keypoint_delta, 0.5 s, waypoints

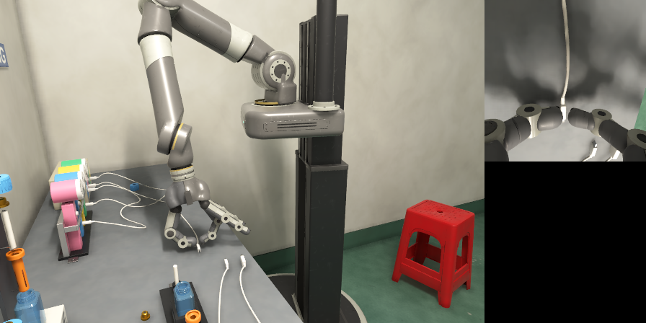R -130 444 777, 16 98 -14, 96 -12 24, 5, tips 0 -15 158, 30 125 157, 0 13 160, -30 124 157. Base. Camera 462, -1 28 96, 100 4 0

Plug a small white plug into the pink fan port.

R484508495503500501495502499t500500500i500500500m500501499r500500500 B500500500
